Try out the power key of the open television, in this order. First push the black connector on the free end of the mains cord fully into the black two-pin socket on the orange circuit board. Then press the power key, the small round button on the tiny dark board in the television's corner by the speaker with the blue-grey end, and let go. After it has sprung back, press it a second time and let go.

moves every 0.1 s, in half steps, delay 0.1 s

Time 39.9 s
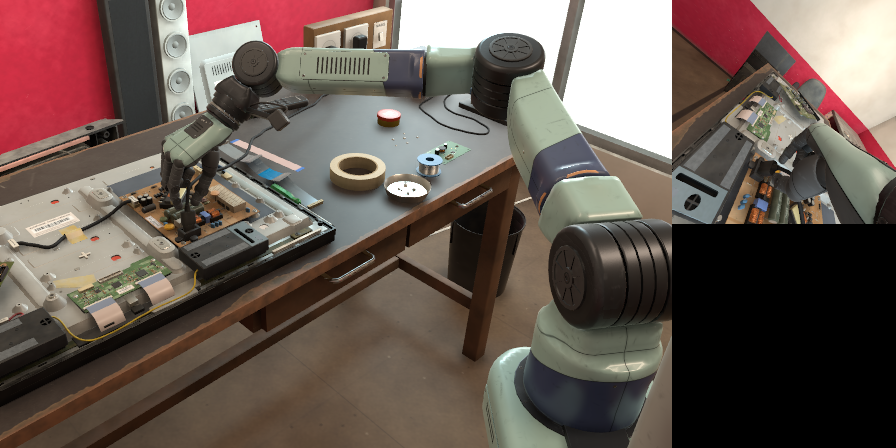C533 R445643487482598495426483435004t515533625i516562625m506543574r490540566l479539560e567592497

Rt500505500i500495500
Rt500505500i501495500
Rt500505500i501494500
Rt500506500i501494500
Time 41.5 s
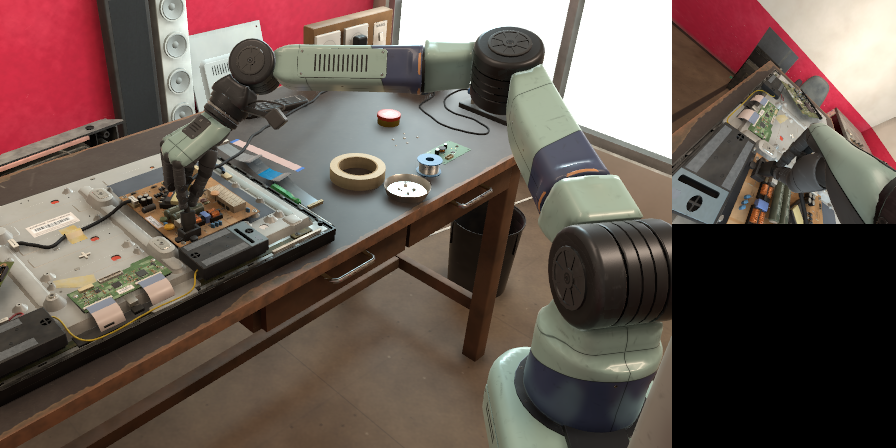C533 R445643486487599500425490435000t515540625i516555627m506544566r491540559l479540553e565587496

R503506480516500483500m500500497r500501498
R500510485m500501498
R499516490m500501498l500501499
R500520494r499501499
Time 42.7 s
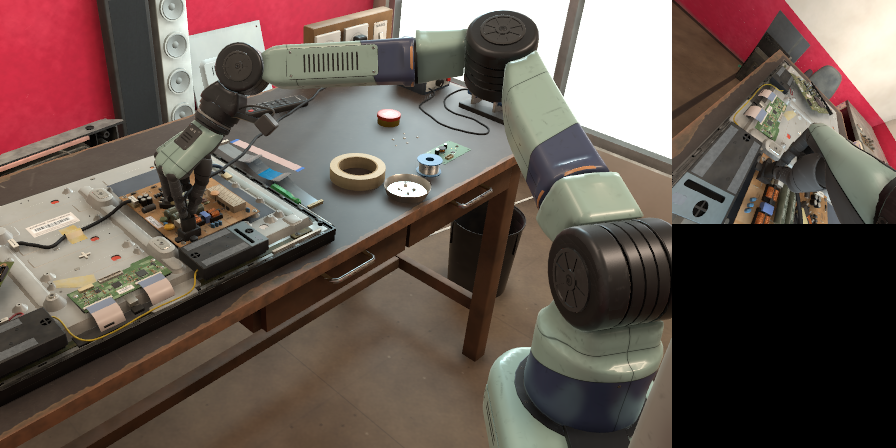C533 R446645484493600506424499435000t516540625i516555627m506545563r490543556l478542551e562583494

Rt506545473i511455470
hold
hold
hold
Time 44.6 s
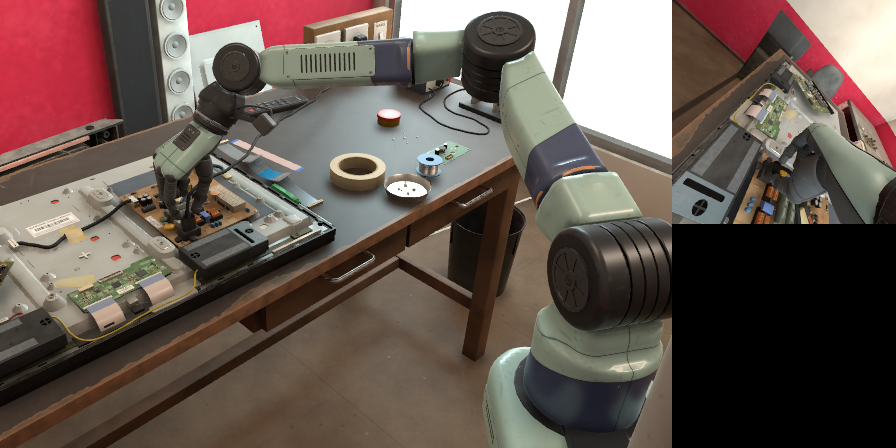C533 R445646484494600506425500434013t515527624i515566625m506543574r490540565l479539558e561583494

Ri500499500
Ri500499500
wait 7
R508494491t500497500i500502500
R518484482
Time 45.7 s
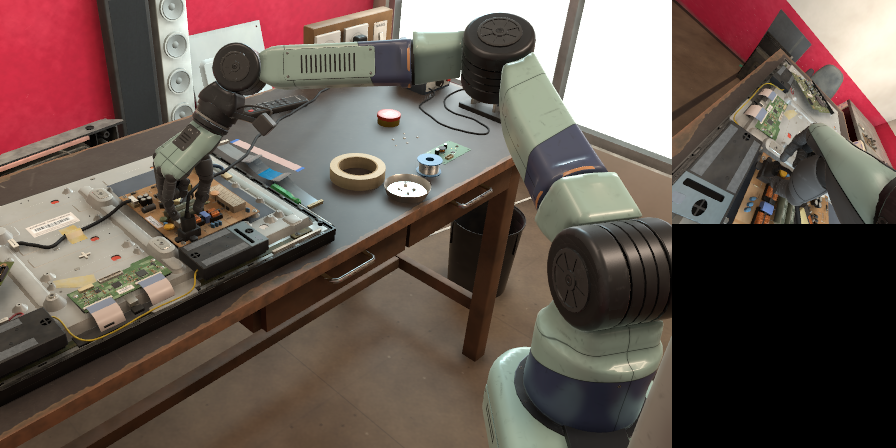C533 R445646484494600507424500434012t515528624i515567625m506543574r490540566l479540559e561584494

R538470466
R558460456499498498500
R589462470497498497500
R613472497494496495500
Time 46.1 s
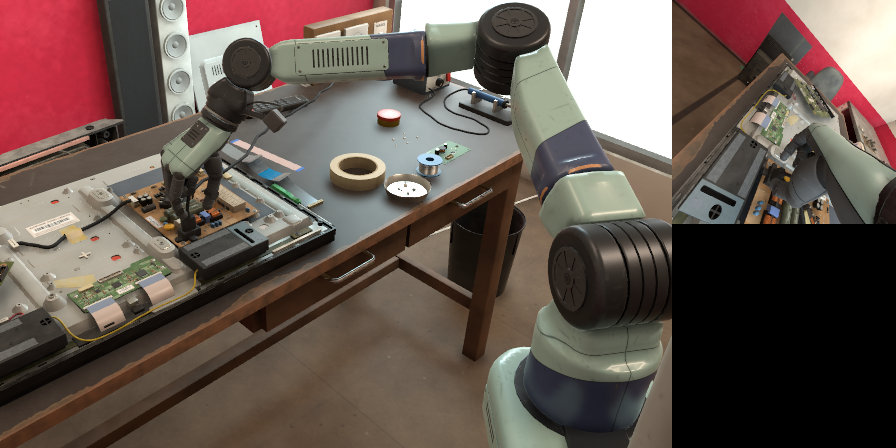C533 R452641479494600507425500434016t515525624i515568625m506543574r490540566l479540559e568578493

R632486531492496494500e617496508
R638498552491496492500e617512510
R635514563491496492500
R625530564491496492500
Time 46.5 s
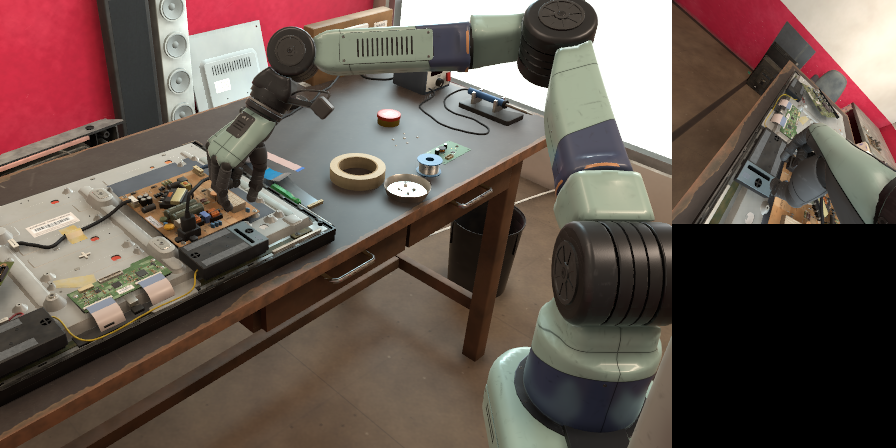C533 R472639484497600503426500433016t515525624i515568625m506543574r490540566l479540559e586578494

R604552559
R581566552
R555564540
R535552529499498498500
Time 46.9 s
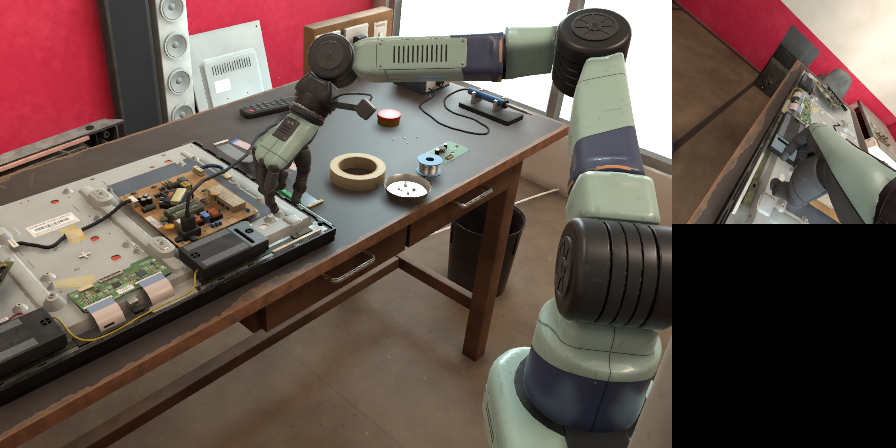C533 R486648492499600500427500432016t515525624i515568625m506543574r490540566l479540559e597583495

R520534517
R511522509
hold
hold
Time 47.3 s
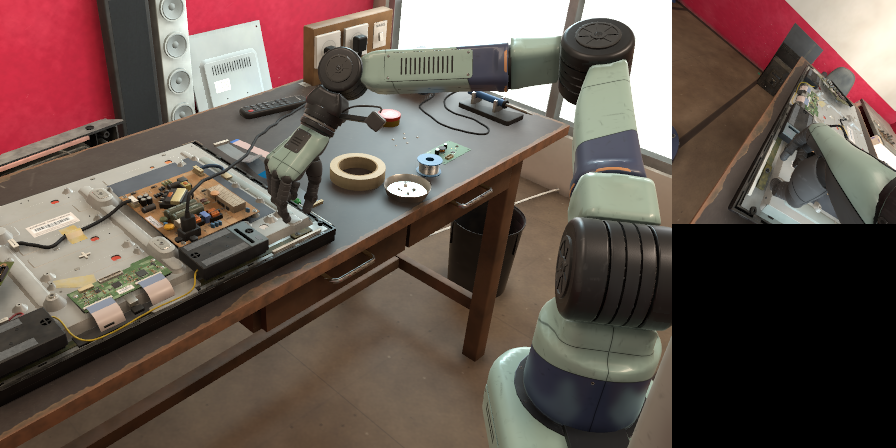C533 R489652494500600500427500431016t515525624i515568625m506543574r490540566l479540559e598585496

hold
R500500500
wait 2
Rt505502500i500504501m500500501
Rt528513498i500521500m499500514r500499504l500500501
Rt547534486i502550491m498529546r498509534l500499514
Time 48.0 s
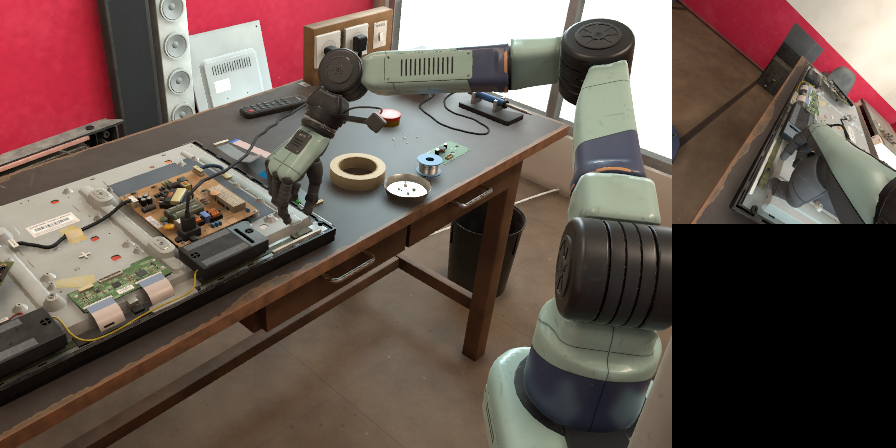C533 R489652494500600500427500431016t517525625i515571626m506543575r490540566l479540559e598585496

Rt547552469i508563478m496582545r494550554l493521540
Rt523561457i509549476m499602516r493594534l481563538
Rt496551460i509527480m500579487r494596499l480580513
Rt485530477i505511489r498560478l487560491
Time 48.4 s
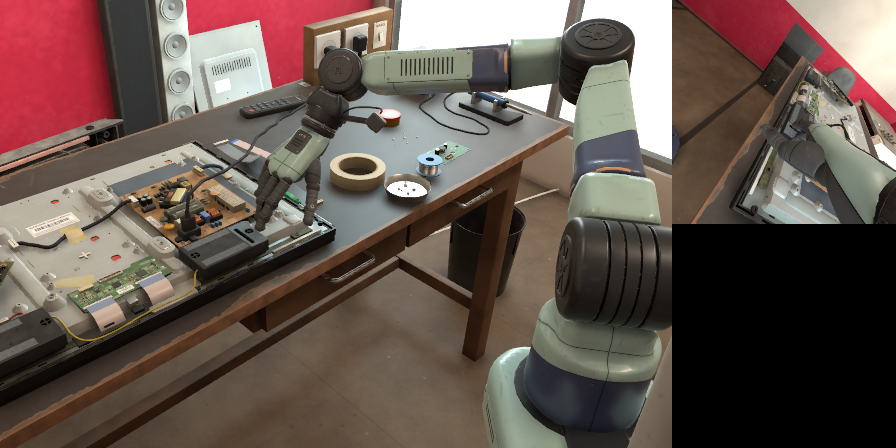C533 R489652494500600500427500431032t569591583i524638603m504639614r483623615l463593604e598585496

Rt492510493i501501499m501508494l496524487
Rt497495505i494479518m500479513r500496503l501504497
Rt495479512i491445529m500431515r502456520l502484509
Rt484466512i492419523m501403482r505412504l511442508
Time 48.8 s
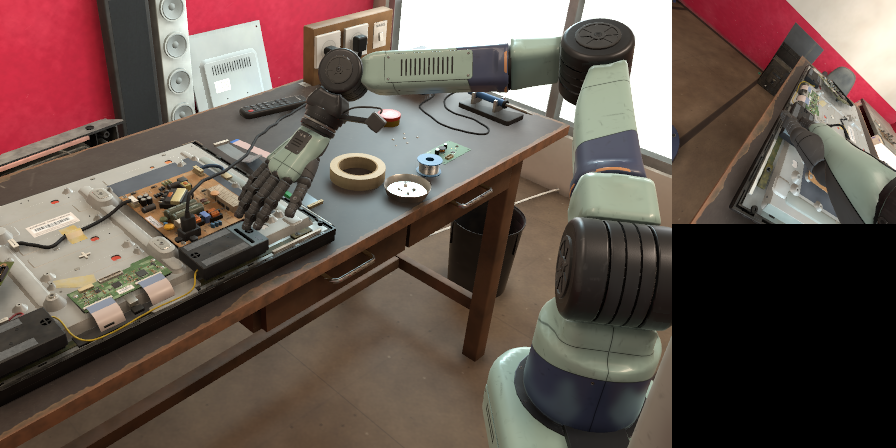C533 R489652494500600500427500431011t557596582i520621617m504622623r483631609l460614593e598585496

Rt471456503i497428508m502422455r507410466l516424480
Rt471461495m502463453r506442450l514441461
Rt479474495i501486497r503482464l509476464
Rt490489496i500496499m500499492l504498482
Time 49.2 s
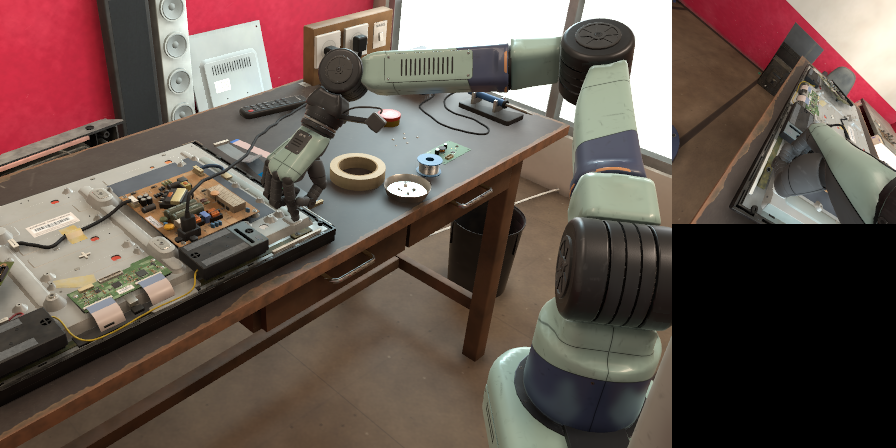C533 R489652494500600500427500431000t526549584i517551625m506544577r490540573l477538566e598585496

Rt497497498i500496499r500500494l501501493
R500506500t497498498m500500499r500500495
R500518500500502500500t498498499i500498500
R500526500t499499499
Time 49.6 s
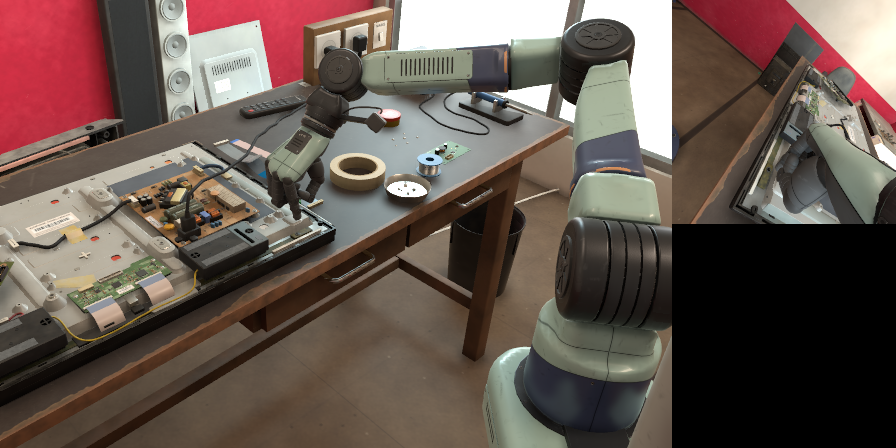C533 R489653494500600500427500431000t522545581i517548625m506544574r490540566l478539560e598585496

R500530500t500499499
R500526500
R500524500e502520506
R500520500e502518506
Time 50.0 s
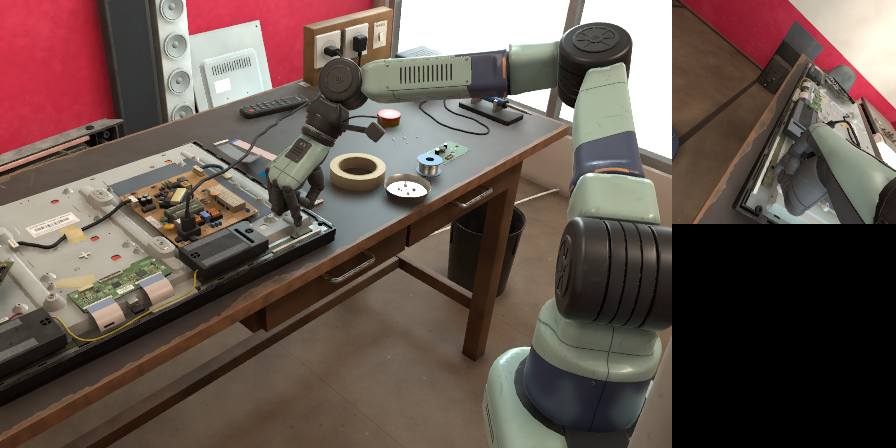C533 R489656494500600500427500432000t522544580i517547624m506544574r490540566l478539560e598586496

R500518500
R500514500
hold
R500500500
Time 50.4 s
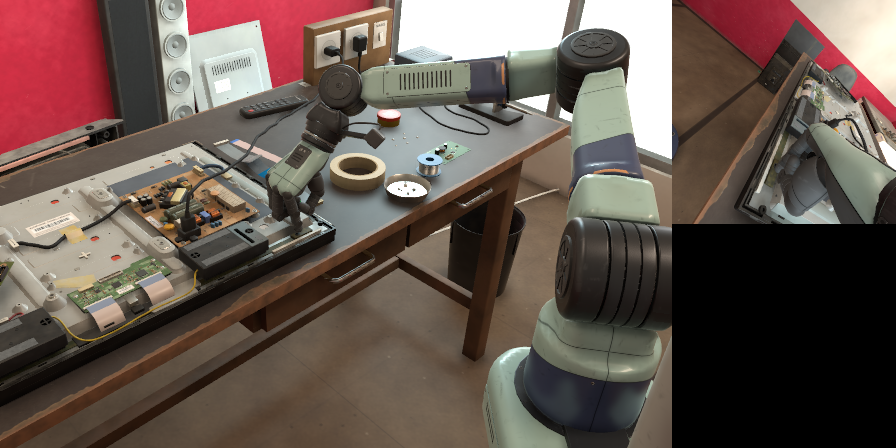C533 R489659494500600500427500432000t522544580i517546624m506544574r490540566l478539560e598589497

R500486500
R500482500i500502501
R500484500i500503501
Ri500501500
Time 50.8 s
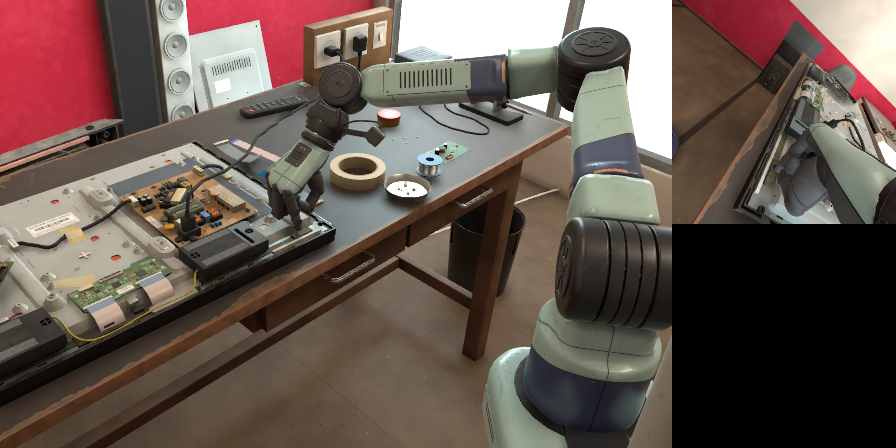C533 R489657494500600500427500432000t522544580i517548625m506544574r490540566l478539560e598588497

hold
R500498500
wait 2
R500506500
R500512500
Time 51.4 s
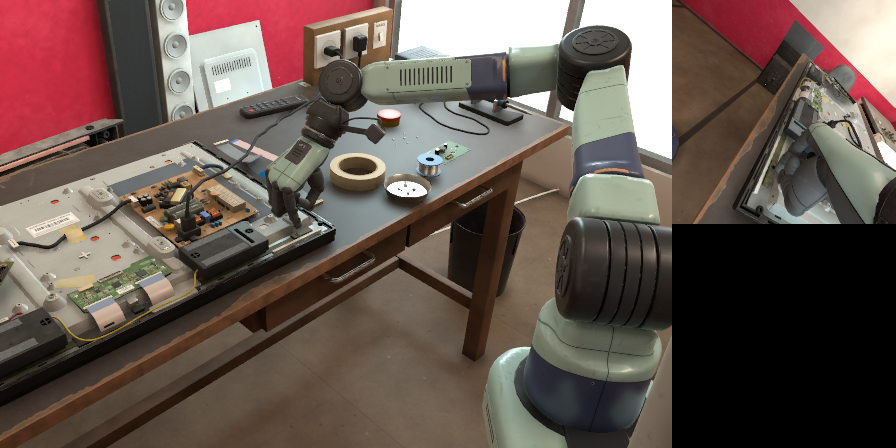C533 R489657494500600500427500432000t522544580i517548624m506544574r490540566l478539560e598588497

R500516500
R500516500
R500512500
R500506500
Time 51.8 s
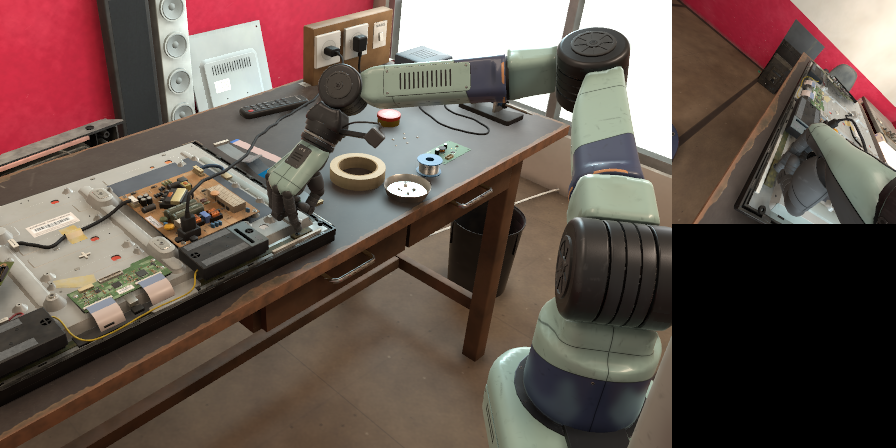C533 R489659494500600500427500432000t522544580i517548624m506544574r490540566l478539560e598589497

R500494500i499503501
R500484500
R500482500
Ri500499500
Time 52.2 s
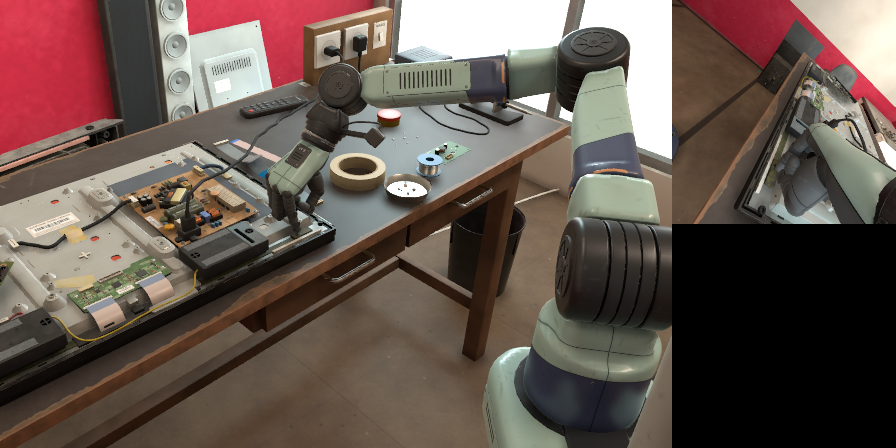C533 R489658494500600500427500432000t522544580i517550625m506544574r490540566l478539560e598588497

hold
hold
hold
R500488500
R500474500
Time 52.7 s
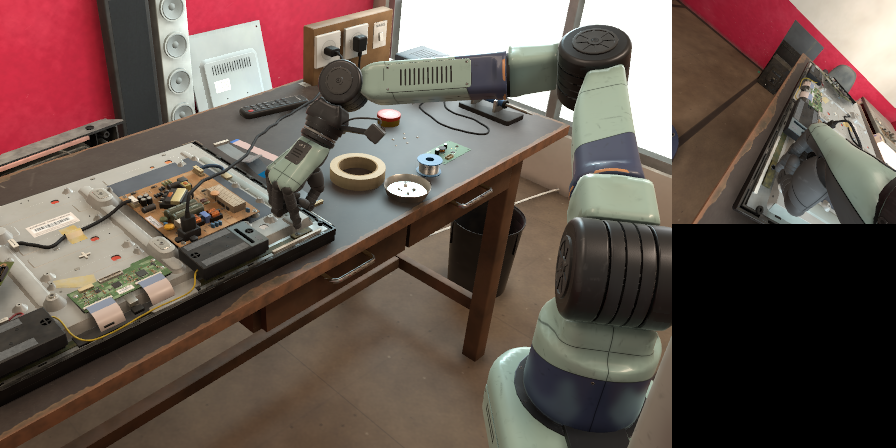C533 R489657494500600500427500432000t522544580i517548625m506544574r490540566l478539560e598587497

R500448500
R502424499
R507400494e512456482
R513384486e519448478
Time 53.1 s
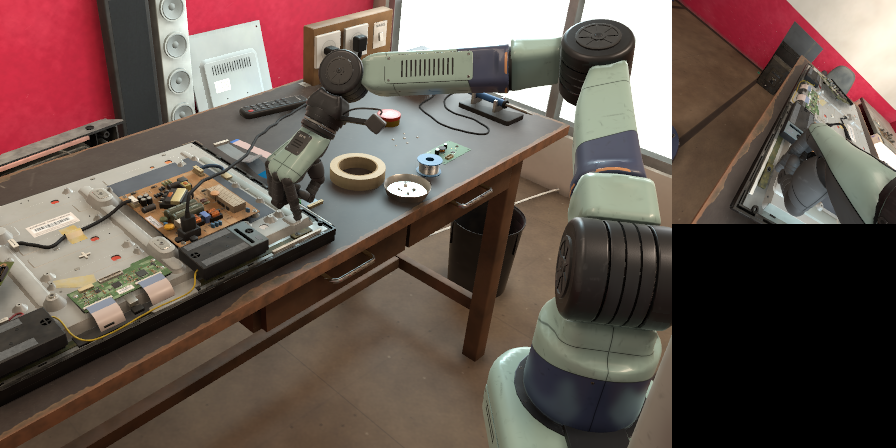C533 R489649494500600500427500432000t522544580i517548625m506544574r490540566l478539560e599583495

R525378472
R538378460
R546390451
R548406449
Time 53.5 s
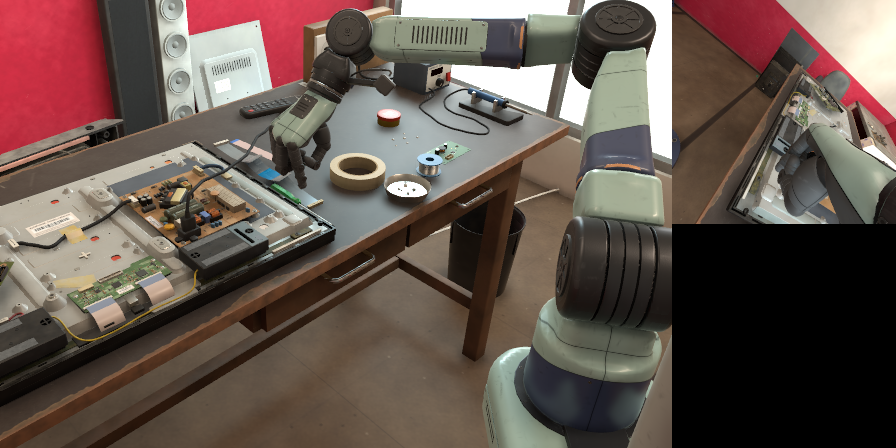C533 R492631491500600500427500432000t522544580i517548625m506544574r490540566l478539560e604574490

R540430457
R529450469
R517472480
hold
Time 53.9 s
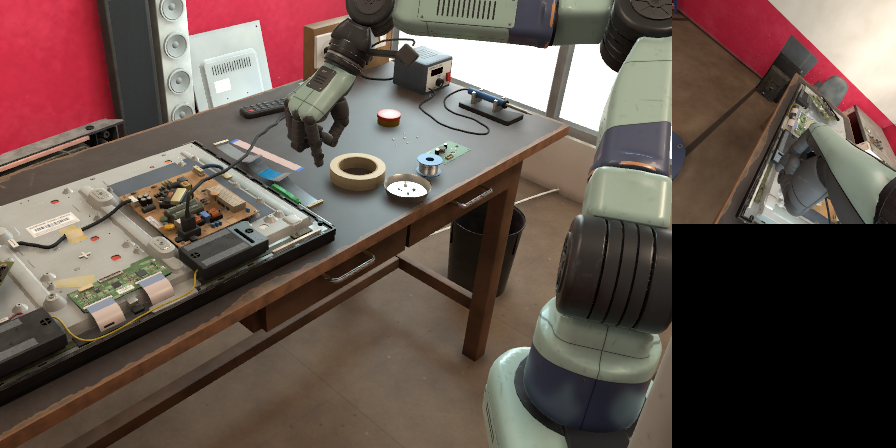C533 R498620484500600500427500432000t522544580i517548625m506544574r490540566l478539560e610568485

hold
hold
hold
R500500500
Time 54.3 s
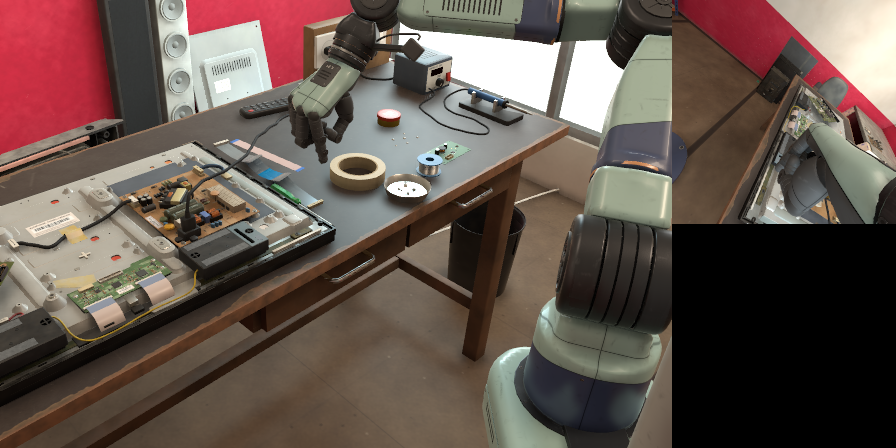C533 R499619483500600500427500432000t522544580i517548625m506544574r490540566l478539560e610567485

hold
hold
hold
hold
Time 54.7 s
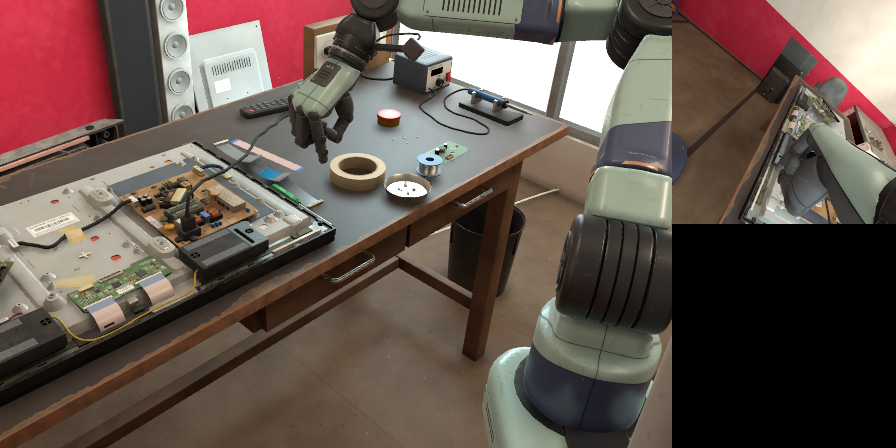C533 R499619483500600500427500432000t522544580i517548625m506544574r490540566l478539560e610568485

hold
hold
hold
hold
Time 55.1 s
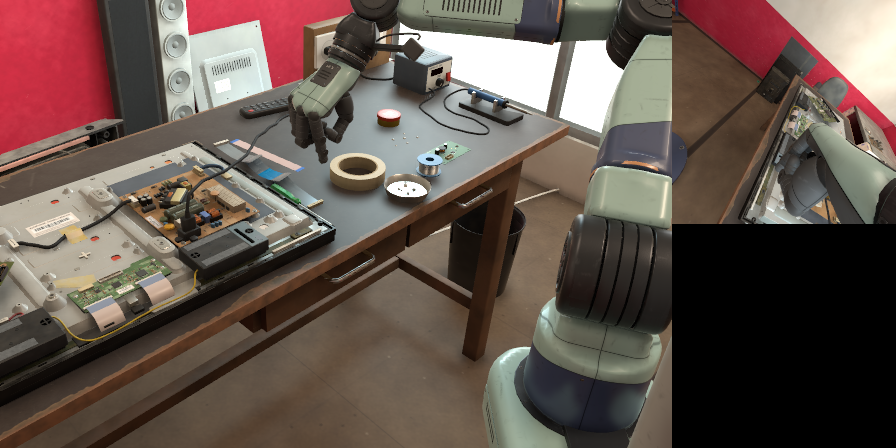C533 R499619483500600500427500432000t522544580i517548625m506544574r490540566l478539560e610568485

done
